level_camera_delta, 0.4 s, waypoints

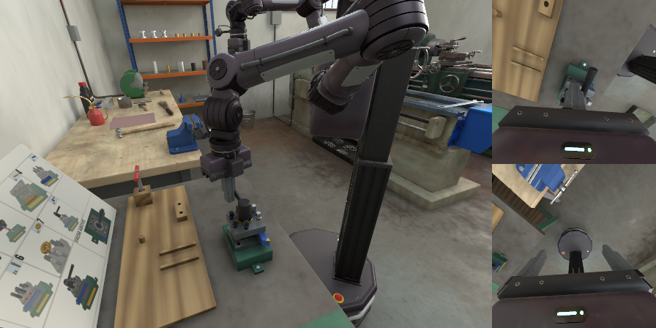R -30 123 1053, 0 100 0, 34 0 94, 110. L -53 345 482, 0 100 0, 79 0 61, 0. Base. Camera 481, -2 47 88, 100 3 0

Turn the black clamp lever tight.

R500500499500500500500 L570500500501500500501 B500500500
